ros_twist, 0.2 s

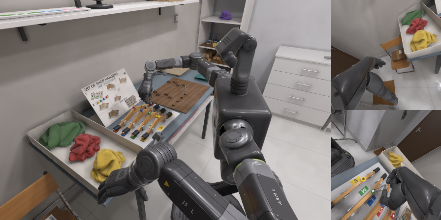R 467 -290 196, 0 -1 -100, 9 100 -1, 10, tips 18 29 107, 18 65 108, 6 44 74, -10 40 66, -21 39 60. L 355 381 294, 0 0 -100, -100 0 0, 96, tips 15 12 123, 21 -106 124, 4 -106 125, -13 -107 122, -28 -104 102. Base. Camera 186 653 806, 15 -81 -57, -98 -18 0

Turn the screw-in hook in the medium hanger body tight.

right_twist: {linear: {x: 0.001, y: 0.008, z: -0.059}, angular: {x: 0.02, y: 0.04, z: 1.16}}
right_gripper: {position: 0.010}
right_thumb: {thumb_x: 0.000, thumb_y: 0.000, thumb_z: 0.000}
right_index: {index_x: 0.000, index_y: 0.000, index_z: 0.000}
right_middle: {middle_x: 0.000, middle_y: 0.000, middle_z: 0.000}
right_ring: {ring_x: 0.000, ring_y: 0.000, ring_z: 0.000}
right_little: {little_x: 0.000, little_y: 0.000, little_z: 0.000}
left_twist: {linear: {x: 0.004, y: 0.002, z: -0.002}, angular: {x: 0.00, y: 0.00, z: 0.00}}
left_gripper: {position: 0.096}
left_thumb: {thumb_x: 0.000, thumb_y: 0.000, thumb_z: 0.000}
left_index: {index_x: 0.000, index_y: 0.000, index_z: 0.000}
left_middle: {middle_x: 0.000, middle_y: 0.000, middle_z: 0.000}
left_ring: {ring_x: 0.000, ring_y: 0.000, ring_z: 0.000}
left_little: {little_x: 0.000, little_y: 0.000, little_z: 0.000}
cmd_vel: {linear: {x: 0.000, y: 0.000}, angular: {z: 0.00}}
